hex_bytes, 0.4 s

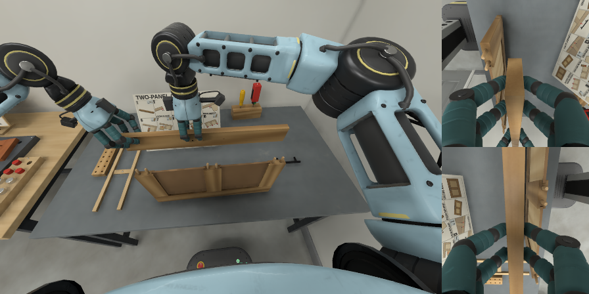R -82 318 305, -1 100 0, 10 0 -100, 12, tips 18 -14 131, 19 14 131, -19 14 131, -19 -14 131. L -259 320 287, 38 92 5, -10 -1 100, 12, tips 18 13 130, 19 -15 131, -19 -15 131, -19 14 130. Base. Camera 664, 0 78 63, 100 0 0

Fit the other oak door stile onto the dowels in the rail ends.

80A87A8197FA80A7F8FFF80080080080080080080080080080080080080C78782280C7E3801FFF800800800800800800800800800800800800800800800
